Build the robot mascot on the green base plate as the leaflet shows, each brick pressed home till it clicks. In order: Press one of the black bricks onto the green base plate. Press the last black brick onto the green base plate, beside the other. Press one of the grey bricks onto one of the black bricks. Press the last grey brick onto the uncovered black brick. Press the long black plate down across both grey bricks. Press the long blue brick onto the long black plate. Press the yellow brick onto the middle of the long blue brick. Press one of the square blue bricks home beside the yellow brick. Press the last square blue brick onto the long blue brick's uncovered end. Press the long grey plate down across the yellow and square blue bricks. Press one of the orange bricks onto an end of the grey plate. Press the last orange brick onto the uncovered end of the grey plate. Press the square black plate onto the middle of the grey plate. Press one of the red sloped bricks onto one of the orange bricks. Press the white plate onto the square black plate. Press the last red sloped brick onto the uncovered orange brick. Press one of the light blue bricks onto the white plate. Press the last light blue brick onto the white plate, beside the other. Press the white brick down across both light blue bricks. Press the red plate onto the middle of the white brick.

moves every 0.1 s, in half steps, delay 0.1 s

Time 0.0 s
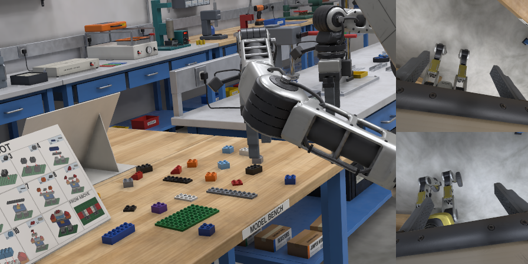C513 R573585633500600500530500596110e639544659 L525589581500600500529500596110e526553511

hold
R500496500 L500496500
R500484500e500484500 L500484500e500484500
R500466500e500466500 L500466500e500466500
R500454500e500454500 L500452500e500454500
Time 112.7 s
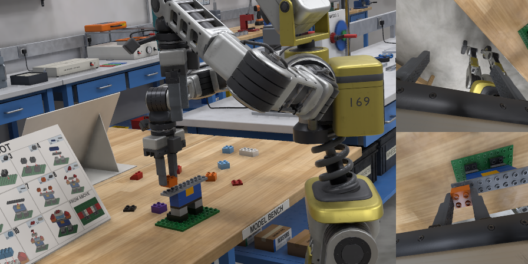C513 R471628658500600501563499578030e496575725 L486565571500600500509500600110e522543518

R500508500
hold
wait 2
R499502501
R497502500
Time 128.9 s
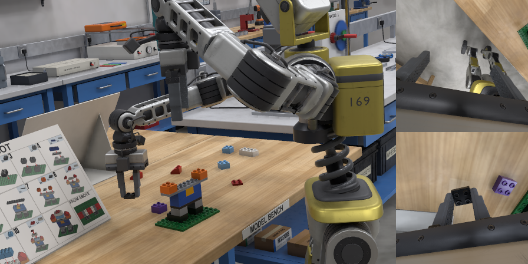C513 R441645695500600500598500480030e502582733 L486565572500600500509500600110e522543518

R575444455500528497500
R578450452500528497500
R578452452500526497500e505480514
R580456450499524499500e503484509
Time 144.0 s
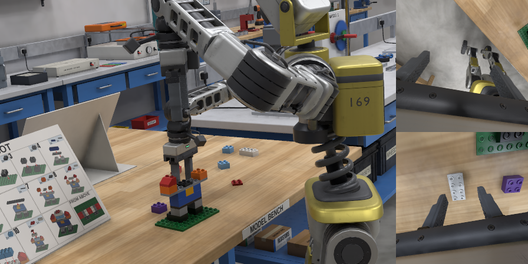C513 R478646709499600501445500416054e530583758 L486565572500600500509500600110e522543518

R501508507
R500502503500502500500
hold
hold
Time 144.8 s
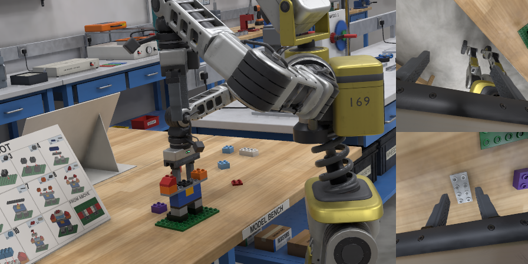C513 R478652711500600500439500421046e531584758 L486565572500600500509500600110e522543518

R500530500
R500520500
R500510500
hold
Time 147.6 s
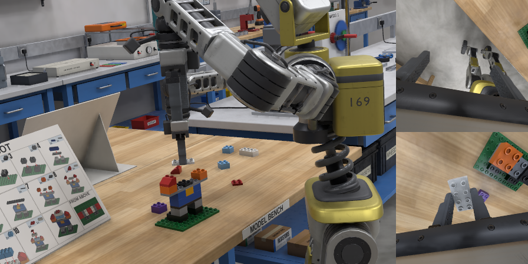C513 R479625700500600500508500400030e524576756 L486565572500600500509500600110e521543518

R503472445500464500500
R502482449500462500500
R502488452500462500500
R502492452500464500500
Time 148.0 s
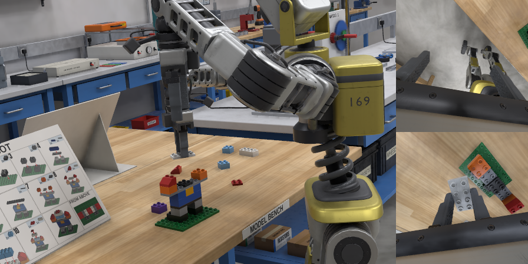C513 R480618687500600500538500408030e513575748 L486565572500600500509500600110e522543518

R502496455500464500500
R502500455500462500500
R501502458500462500500
R501504458500464500500
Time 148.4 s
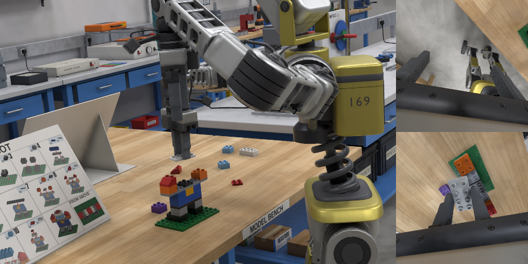C513 R480617677500600500562500422030e507575742 L486565572500600500509500600110e522543518

R501514463497468500500
R501524469497474500500
R501536483500484500500
R500544494
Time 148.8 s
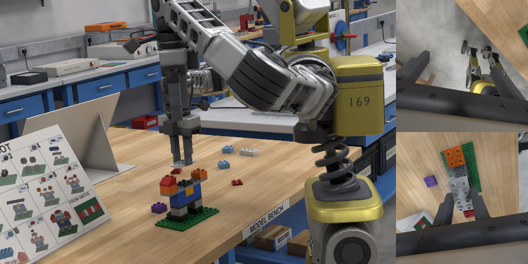C513 R481621670500600500578500437030e504578737 L486565572500600500509500600110e522543518

R500540500
R500530500
R500518500
R500508500
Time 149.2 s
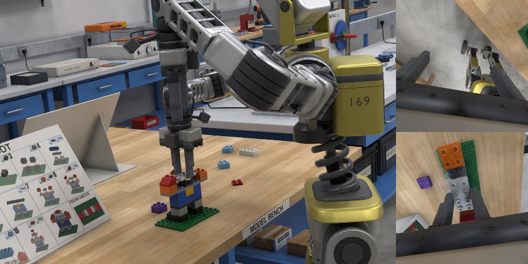C513 R480628670500600500578500438030e505580737 L486565572500600500509500600110e522543518

hold
hold
R499502499
hold
R499504499
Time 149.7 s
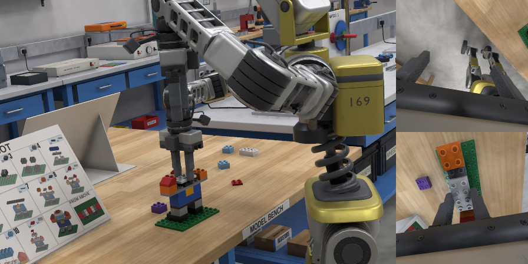C513 R480629670500600500578500438030e505581737 L486565572500600500509500600110e522543518

R500504500
R500506500
R500508500
R500514500
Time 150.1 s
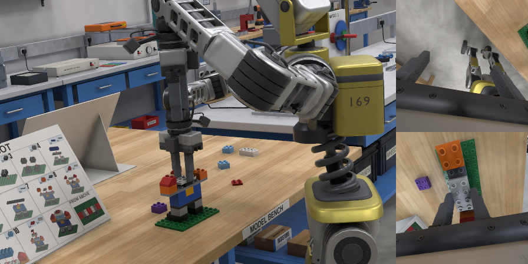C513 R480630670500600500578500438030e505581737 L486565572500600500509500600110e522543518

R500520500
R500520500
hold
hold
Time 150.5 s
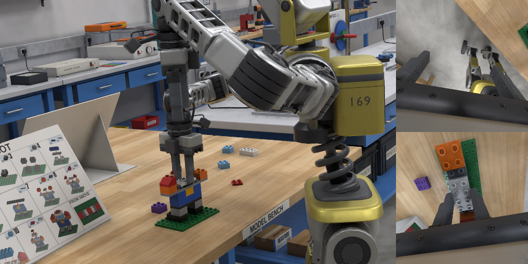C513 R480631670500600500578500438030e505582737 L487565572500600500509500600110e522543518

R500508500
R500502500500500500523
hold
R500500500
hold
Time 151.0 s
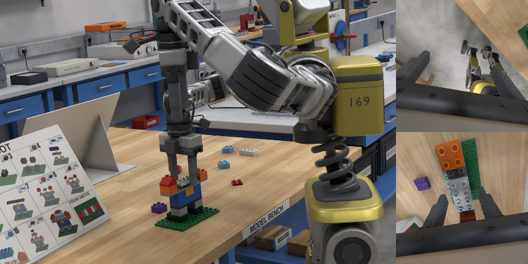C513 R480632669500600500578500438053e505582737 L486565571500600500509500600110e522543518

R500496500
R500484500
R500470503500498500500
R500458514501490499500
R499454528504482496500
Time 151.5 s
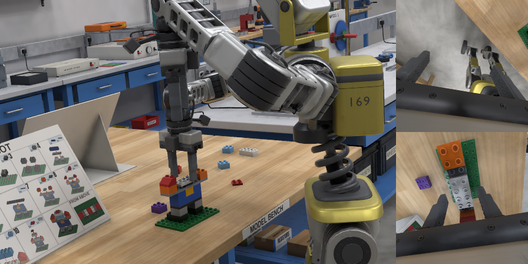C513 R480628670499600500579500438053e505580737 L486565572500600500509500600110e522543518

R496462545504472496500
R495478554507466496500
R495490559507464496500
R496494561507464496500
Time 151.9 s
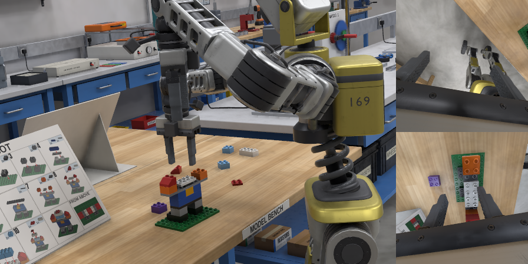C513 R480620680502600504590500457053e508575743 L486565572500600500509500600110e522543518

R495496562509464497500
R495498562510462499500
R494500563510462499500
R493500566509464497500
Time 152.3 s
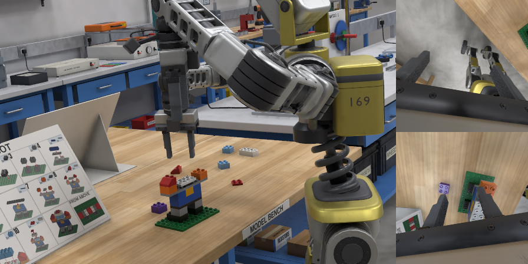C513 R478620693501599511599500483053e514572750 L486565572500600500509500600110e522543518

R493502569507464499500
R495504571508462500500
R493506575510462502500
R492510579510464502500
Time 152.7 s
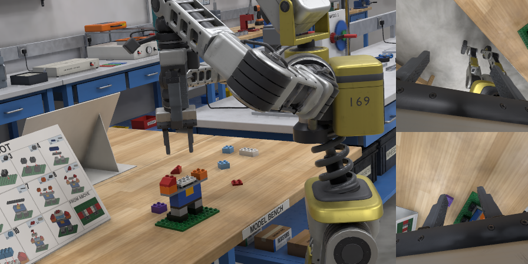C513 R477620706499599516600500507053e521571755 L486565572500600500509500600110e522543518

R491516587510464502500
R491524596508462503500
R490530597508462503500
R490532592508464503500
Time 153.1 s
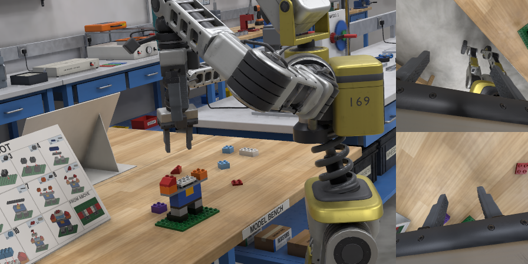C513 R475624727491597522593500537053e536569763 L486565572500600500509500600110e522543518

R490534586507464504500
R490534580506462503500
R490534575506462503500
R489532570505462506500
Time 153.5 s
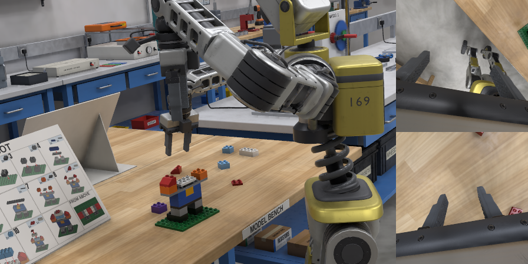C513 R473631743484596523582500558053e544569766 L486565572500600500509500600110e522543518

R491532569505462506500
R491530566505464506500
R491530563505464506500
R491528563504462507500
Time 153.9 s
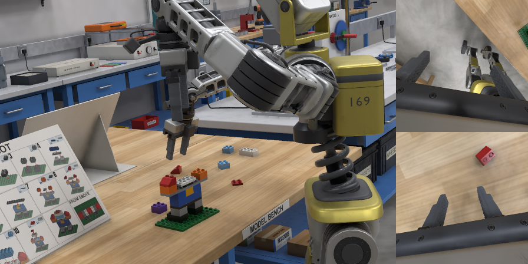C513 R471638759473594520560500580053e553568767 L486565572500600500509500600110e522543518

R492528562503462506500
R492528559503464506500
R491526552503466506500
R493522545503470506500
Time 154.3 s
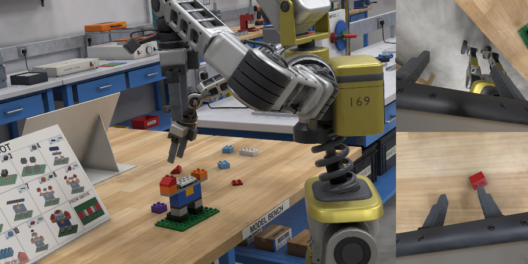C513 R469644772465593513537500593053e556568768 L486565572500600500509500600110e522543518

R495516535501476504500
R496512525503482503500
R497506514501490501500
hold
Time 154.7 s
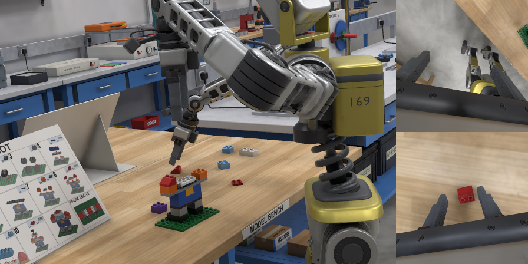C513 R468648779461591509522500598053e556569767 L486565572500600500509500600110e522543518

hold
hold
R501514501500500500493
R501528504500500500492
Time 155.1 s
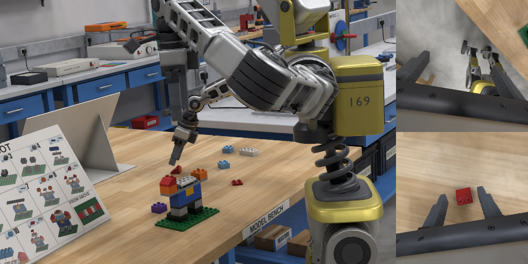C513 R468648779460591508521500598053e555569767 L486565572500600500509500600110e522543518

R501534501
R501530501
R500518500
hold
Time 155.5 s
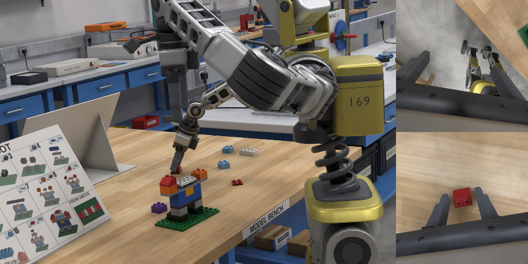C513 R468654780460591508520500598045e553571767 L486565572500600500509500600110e522543518

hold
R500500500500502500460
R500500500500502500460
R500500500500500500469
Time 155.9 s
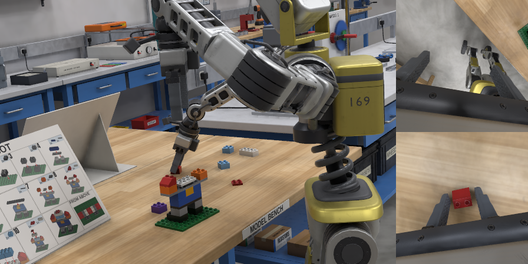C513 R468655780460591508521500598031e553571767 L486565572500600500509500600110e522543518

hold
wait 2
R500498500
R500486500
R500468497
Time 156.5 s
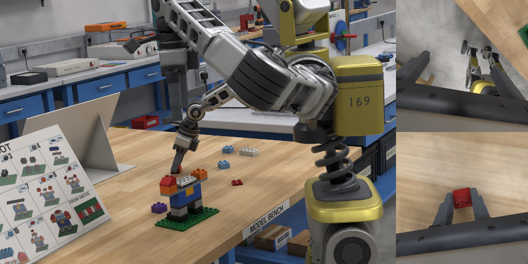C513 R468655780460591508521500598030e553571767 L486565572500600500509500600110e522543518

R502448490500508500500
R501436477500516500500
R503438465500526500500
R503448453500534500500
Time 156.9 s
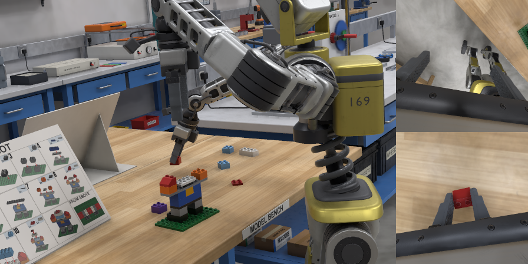C513 R468645778461591511527500596030e557568768 L486565572500600500509500600110e522543518

R503456448500538500500
R503460448500538500500
R505462446499538499500
R505464446499538499500
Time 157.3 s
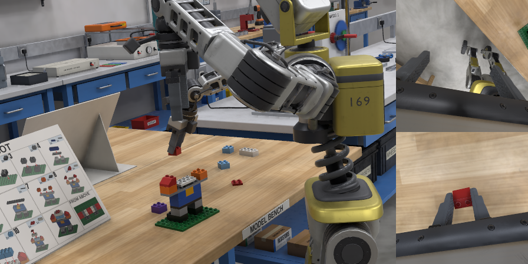C513 R469633766465591522554500584030e556567768 L486565572500600500509500600110e522543518

R506466445499538499500e468500497
R505468444500538500500e463498496
R506468442500538500500
R508470441499538499500
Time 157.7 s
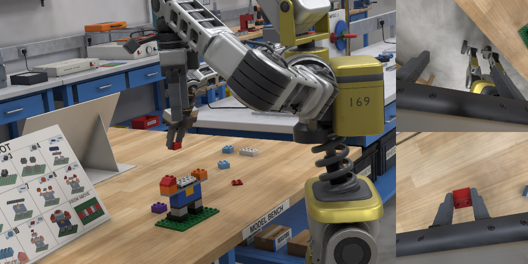C513 R470627756472591529573500569030e551567767 L486565572500600500509500600110e521543518

R508470441499538499500
R508470438499538499500
R511472432496538498500
R513476425496538498500
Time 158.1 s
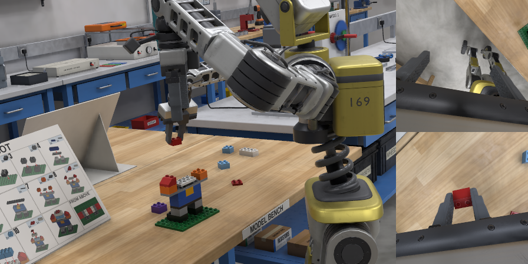C513 R472620741483592536590500543030e538568764 L486565572500600500509500600110e522543518

R517482416496538498500
R520490407496538498500e430502466
R524498409496538498500e432492462
R528504413497538500500e438478462
